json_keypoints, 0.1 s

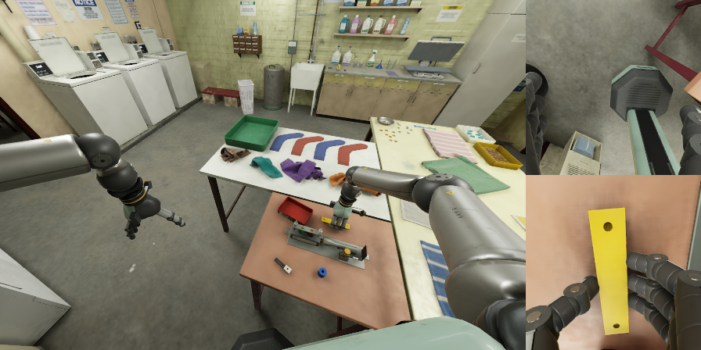R 550 -450 883, -6 3 -100, -88 48 6, 24, tips 0 -22 145, 23 20 146, 0 20 147, -23 20 147. L 498 284 1132, 0 0 -100, 0 -100 0, 126, tips 0 76 145, 23 -74 147, 0 -74 147, -23 -74 147. Base. Camera 138 -13 1658, 72 -12 -69, -16 -99 0
{"right": {"points": [556.3, -453.8, 1003.1, 568.7, -460.5, 882.0, 530.5, -439.6, 884.7], "thumb": [0.0, -21.6, 144.8], "index": [23.0, 20.1, 146.1], "middle": [0.0, 19.7, 146.5], "ring": [-23.0, 19.6, 146.5]}, "left": {"points": [498.5, 283.9, 1251.8, 498.3, 210.8, 1131.8, 498.3, 356.9, 1131.7], "thumb": [0.0, 75.7, 144.9], "index": [23.0, -74.1, 146.5], "middle": [0.0, -74.1, 146.5], "ring": [-23.0, -74.1, 146.5]}, "base": [0.0, 0.0, 0.000]}

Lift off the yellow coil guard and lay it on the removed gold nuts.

{"right": {"points": [556.8, -453.9, 1002.0, 562.8, -457.0, 881.3, 537.3, -443.4, 883.2], "thumb": [0.0, -19.6, 144.8], "index": [23.0, 19.1, 146.1], "middle": [0.0, 18.7, 146.5], "ring": [-23.0, 18.6, 146.5]}, "left": {"points": [498.8, 283.6, 1251.7, 498.5, 210.6, 1131.6, 498.5, 356.7, 1131.7]}, "base": [-0.1, 0.0, 0.000]}
